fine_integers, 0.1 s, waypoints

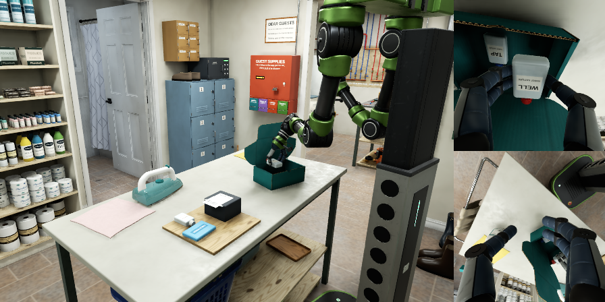R 461 -321 325, 0 0 -100, -82 57 0, 40, tips 0 -29 146, 12 28 146, -12 28 146. L 516 31 129, 22 -1 -98, 6 100 0, 45, tips 0 31 145, 12 -31 147, -12 -31 146. Base. Camera -554 1192 671, 75 -59 -29, -61 -79 0
46077,-32099,32531,14536,-27795,-2,4017,0,-2900,14564,1151,2827,14641,-1152,2827,14641,51568,3062,12851,808,29191,-127,4479,0,3073,14495,1151,-3104,14661,-1152,-3127,14642,0,0,0

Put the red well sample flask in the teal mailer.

46049,-32088,32539,14394,-27808,-26,4042,0,-2963,14584,1152,2847,14640,-1152,2848,14640,52739,2205,6103,1238,29638,-225,3008,0,1732,14157,1151,-1943,14394,-1151,-1957,14377,20,-11,1
